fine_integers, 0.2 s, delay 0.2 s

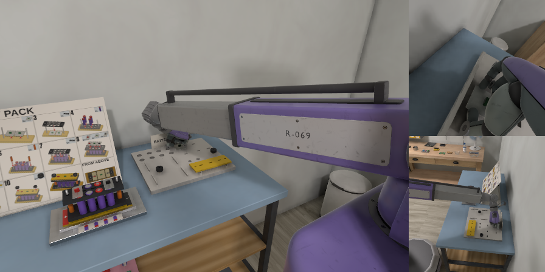R 858 41 832, 24 -1 -97, -3 -100 0, 15, tips 17 23 105, 17 74 105, 7 31 73, -8 28 67, -17 31 57. Base. Camera -9 408 1317, 79 -45 -42, -50 -87 0
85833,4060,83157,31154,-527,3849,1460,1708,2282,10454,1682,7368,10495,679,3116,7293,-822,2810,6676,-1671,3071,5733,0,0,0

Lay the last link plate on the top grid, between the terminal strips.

84729,5698,86770,31163,-525,3854,49,1709,2536,10350,1780,6965,10401,680,3248,7357,-817,2930,6499,-1587,3102,6023,15,-12,0
